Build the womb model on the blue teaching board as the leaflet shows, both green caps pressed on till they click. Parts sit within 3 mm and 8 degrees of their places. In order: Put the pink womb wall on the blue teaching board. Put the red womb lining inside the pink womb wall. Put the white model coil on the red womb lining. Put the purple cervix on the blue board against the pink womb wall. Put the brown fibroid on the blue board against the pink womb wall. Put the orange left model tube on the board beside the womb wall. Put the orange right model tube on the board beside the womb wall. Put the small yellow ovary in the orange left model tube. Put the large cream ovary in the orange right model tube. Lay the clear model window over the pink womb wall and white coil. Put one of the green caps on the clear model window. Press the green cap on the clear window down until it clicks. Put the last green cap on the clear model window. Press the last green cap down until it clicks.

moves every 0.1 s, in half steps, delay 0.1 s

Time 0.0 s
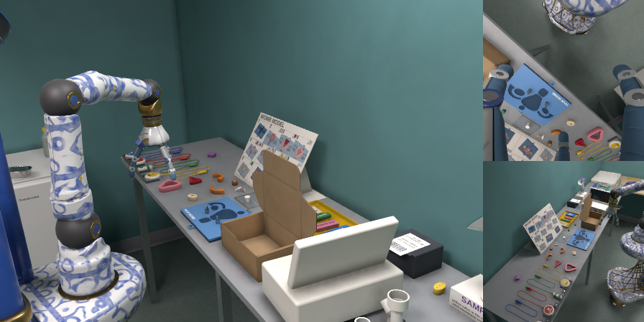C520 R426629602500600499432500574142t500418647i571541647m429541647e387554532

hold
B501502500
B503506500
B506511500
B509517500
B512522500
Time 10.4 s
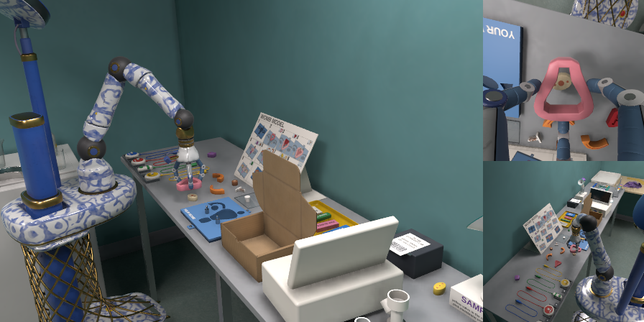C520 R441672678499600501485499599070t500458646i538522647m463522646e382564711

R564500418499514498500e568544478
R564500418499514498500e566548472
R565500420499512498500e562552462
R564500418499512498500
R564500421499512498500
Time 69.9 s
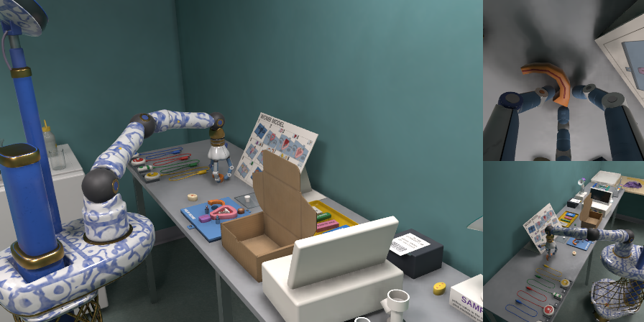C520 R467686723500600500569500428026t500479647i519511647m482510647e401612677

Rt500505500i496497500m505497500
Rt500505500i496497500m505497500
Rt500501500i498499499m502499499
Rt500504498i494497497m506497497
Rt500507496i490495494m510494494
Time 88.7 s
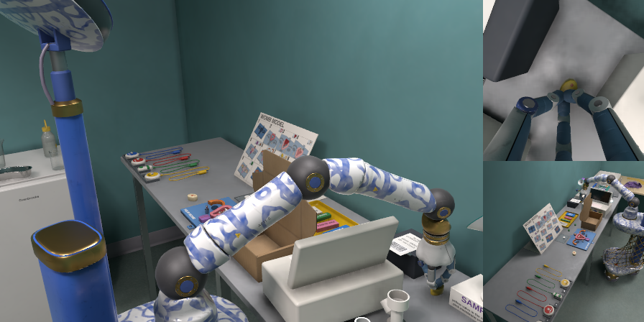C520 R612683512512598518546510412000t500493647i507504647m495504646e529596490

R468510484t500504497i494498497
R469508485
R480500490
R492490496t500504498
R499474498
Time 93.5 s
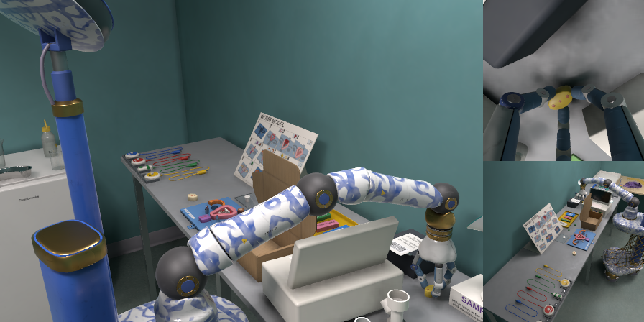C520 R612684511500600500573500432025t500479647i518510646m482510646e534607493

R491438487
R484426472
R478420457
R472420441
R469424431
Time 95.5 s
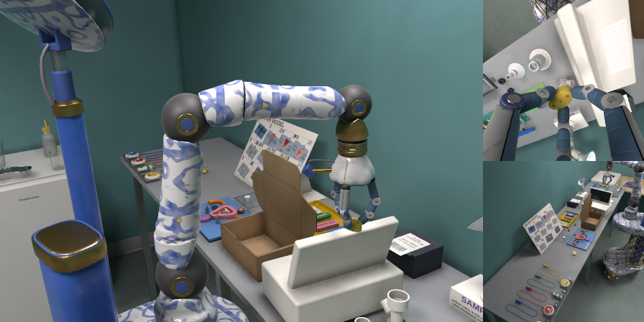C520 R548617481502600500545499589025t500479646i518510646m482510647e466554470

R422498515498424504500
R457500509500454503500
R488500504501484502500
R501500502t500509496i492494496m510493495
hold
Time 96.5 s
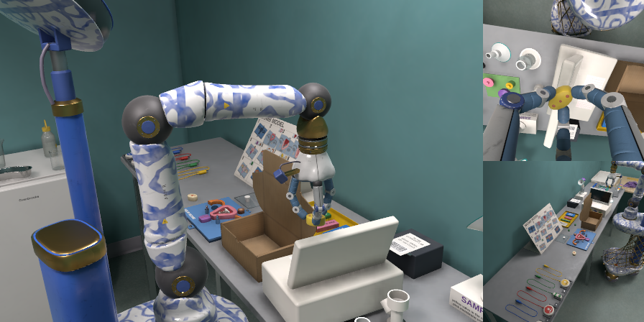C520 R531616485500600500492500600025t500479646i518510646m482511647e450554470

B510532500
B511539500
B513545500
B514550501
B515553501
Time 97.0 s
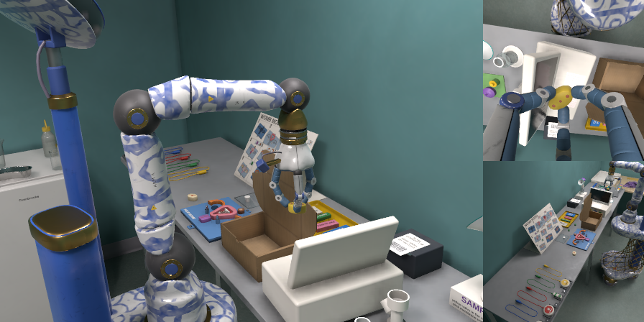C520 R522616504500600500492500600025t500479646i518510646m482511647e442554488

B517557500
B518559500
B518561500
B517561500
B517561500
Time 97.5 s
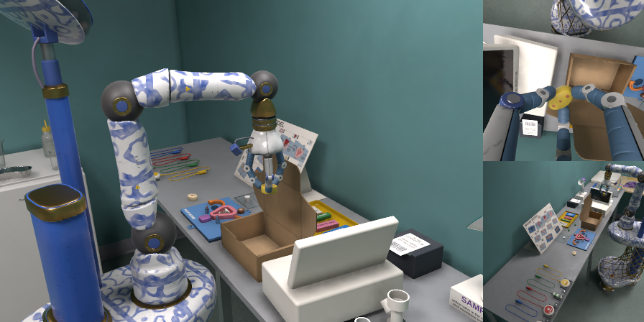C520 R507616534500600500492500600025t500479646i518510646m482511647e427554518

B517559501
B517557501
B516554500
B514550500
B512544500
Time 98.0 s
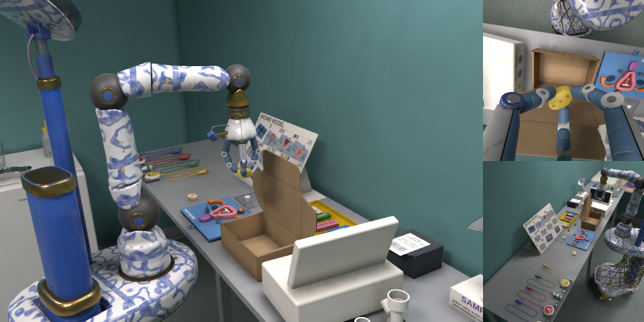C520 R492616564500600500492500600025t500479646i518510646m482511647e412554548

Rm509492495 B511538500
B510532500
B508526500
B505518500
B503510500
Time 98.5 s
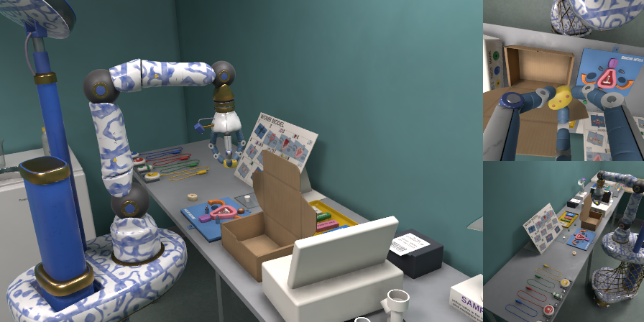C520 R482616583500600500491500600026t500479646i518510646m482510646e402554566

hold
hold
hold
hold
hold
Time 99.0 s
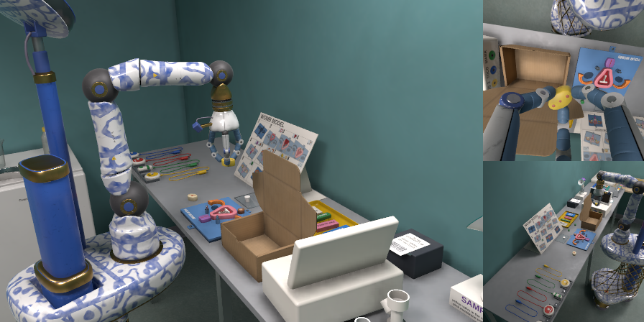C520 R481616585500600500491500600026t500479646i518510646m482510646e401554569

hold
R495514516500496500500
R490530537500486500500
R484544556500464500500
R481556569500444500500
R479562577500432500500
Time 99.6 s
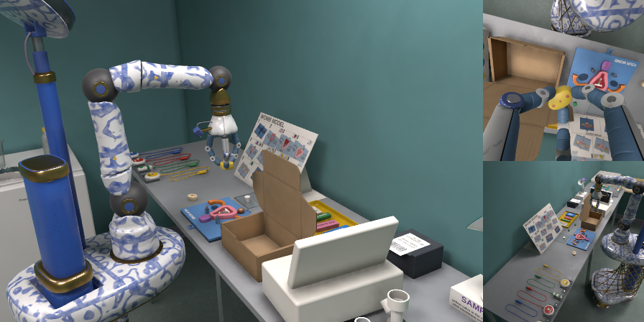C520 R479622592500600500478500598026t500479646i518510646m482510646e401554569

R477564581500424500500
R476566582502422499500
R477566581502422499500
R476566579500422500500
R477568581502422499500
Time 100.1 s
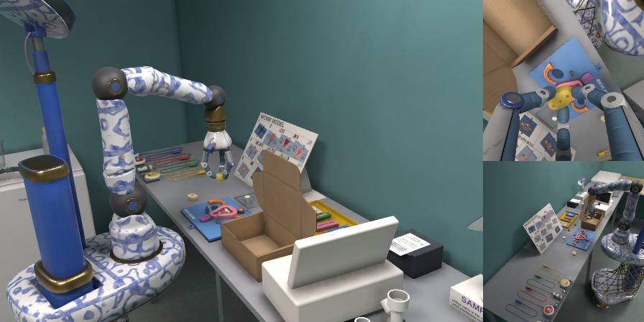C520 R473640614500600499420500560026t500479646i518510646m482510646e408554571

R478568578502422499500
R478568578503422500500
R478570578503422500500
R479570577502424499500
R480566574502438499500
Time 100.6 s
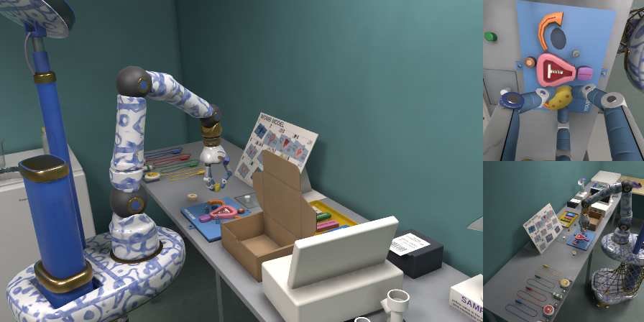C520 R467659636500600499401500489026t500479646i518510646m482510646e422556582

R483562565502456499500
R488554541502476499500
R496544518
R501524504
R501506502
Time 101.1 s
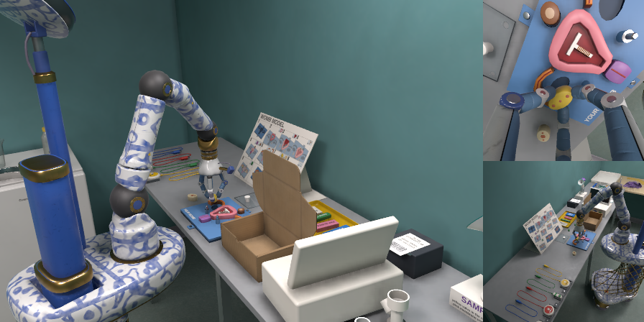C520 R463676649500600499411500455026t500479646i518510646m482510646e434561594

hold
hold
R502506499502498499500
R502514499
R502520499
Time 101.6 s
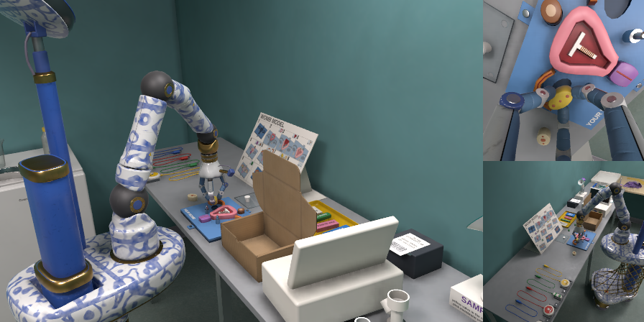C520 R464677650501600501411501454026t500479646i518510646m482510646e434561594

R500522500
R500518500
R500514500
R500510500
R500506500
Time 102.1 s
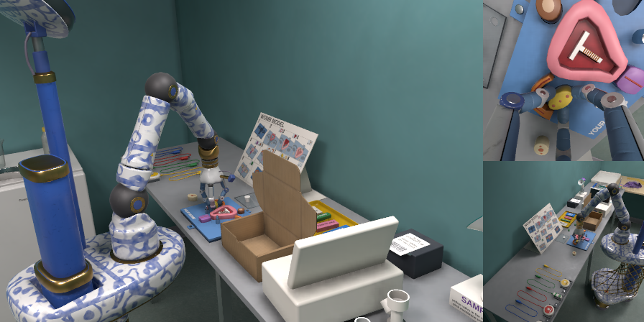C520 R464682650501600500411501454026t500479646i518510646m482510646e437563597

hold
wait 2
Rt500505498i496497498m505496498
Rt500499500i499500500m501500500
Ri501500500m499500500
Rt500499500i501501500m499501500
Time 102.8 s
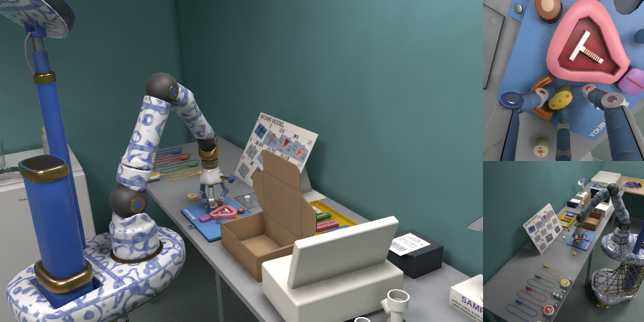C520 R464683650501600500411501454028t500478647i519510646m481511647e437563597

Rt500498500i502501500m498501500
Ri502501500
hold
Rt500499500m498501500
R500488500i501501500
R500468500
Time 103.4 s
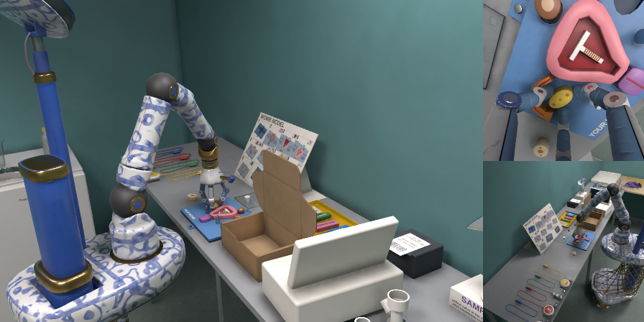C520 R464683650501600501411501454033t500475647i521512646m479512647e437563597

R499462498500518500500
R499474498500552500500
R500484500500578500500
R500490500500590503500
R500490500500592503500
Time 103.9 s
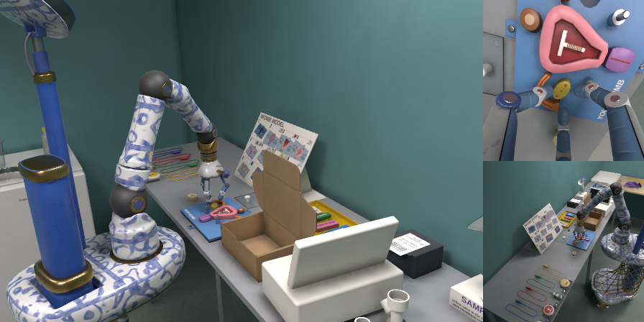C520 R464676650502600500401502488035t500475647i522512646m478513647e432561594

R501490502501592502500
R500492500501570502500
R500496500501532502500
hold
R500500500
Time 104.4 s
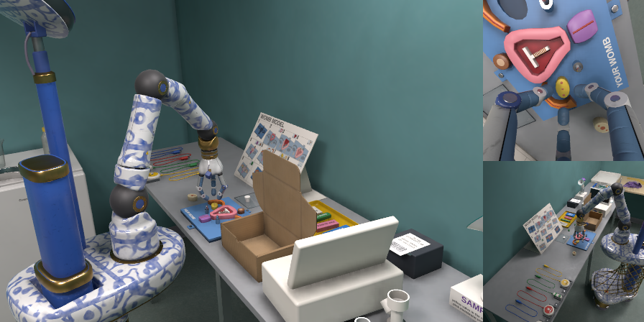C520 R464674650500600500415500552035t500475647i522512646m478513647e430560595

hold
B501502500
B502509500
B505518500
B508528500
B511536500
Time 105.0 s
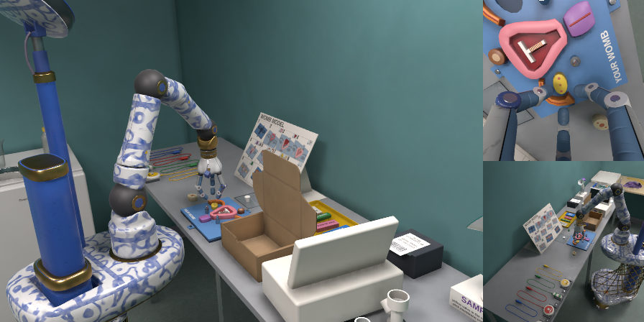C520 R462674653500600501415500552035t500475647i522512646m478513647e428560599

B513543500
B514549500
B515554500
B516557500
B517558500
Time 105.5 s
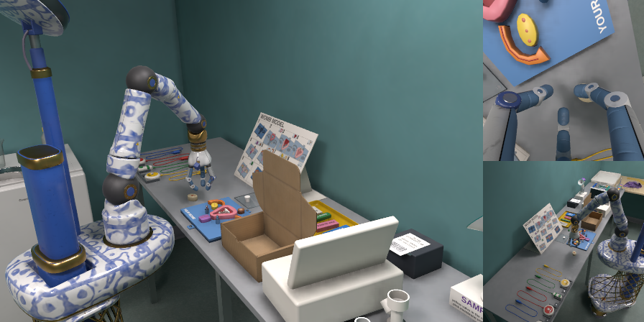C520 R450674676500600501415500552035t500475647i522512646m478513647e417560621

B517558500
B516556500
B515553500
B513547500
B512541500
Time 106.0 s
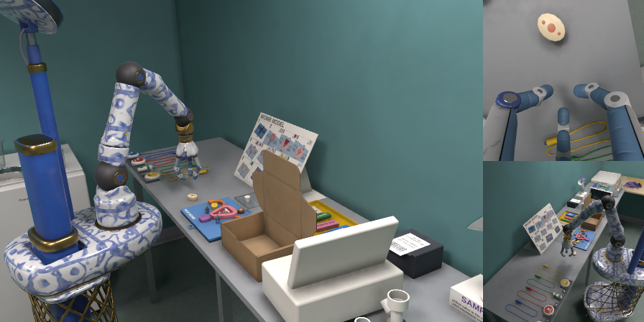C520 R435674705500600500415500552035t500475647i522512646m478513647e402560651

B510533500
B507525500
B504515500
B502506500
hold
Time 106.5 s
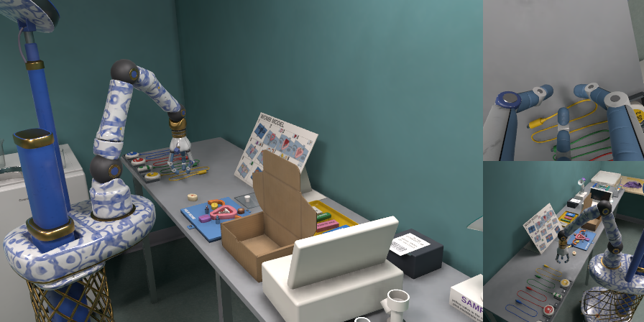C520 R427674721500600500415500552035t500475647i522512646m478513647e394560666

hold
hold
hold
hold
R506500478500510500500t500497500i502501500m498501500
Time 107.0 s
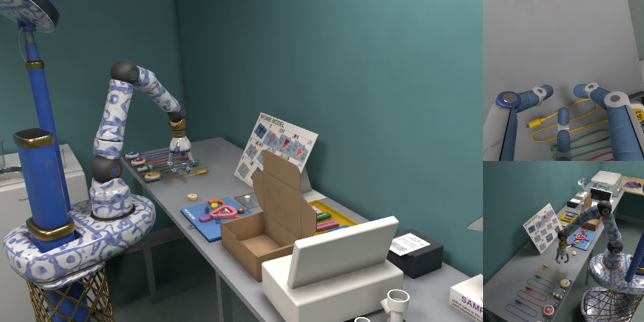C520 R428674721500600500415500552035t500475647i522512646m478513647e394560666

R515500452500524500500t500494500i505503500m495503500
R524498428500546500500t500494500
R529500412500566500500
R530500402498578501500
R532500398498580501500
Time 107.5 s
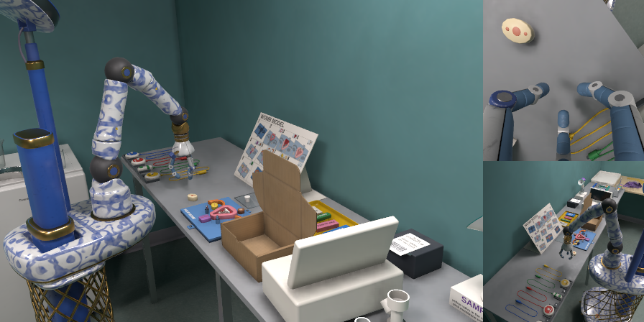C520 R433674703500600501443499582046t500469647i527515646m473515647e391558659

R532502402500578500500
R528506413498570501500
R521516437497546500500
R513524463497522500500
R504516482497508500500
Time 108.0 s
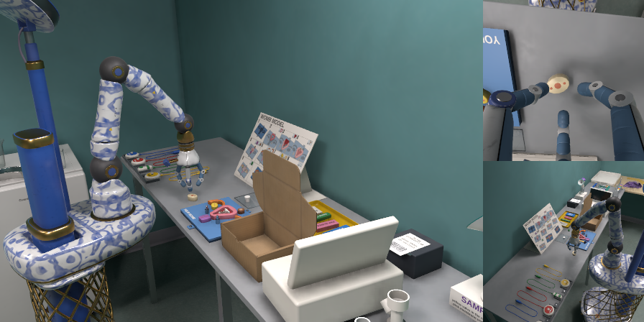C520 R440676681500600500498500600046t500468647i527515646m473516647e389556652

hold
R500500500500500500500
hold
hold
R498512501500498500500
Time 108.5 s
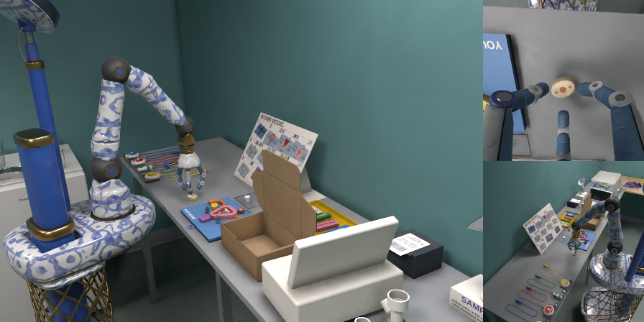C520 R440678680500600500501500600046t500468647i527515646m473516647e390556653

R498524501500496500500
R501528502
R500526500
R500520500
R500512500
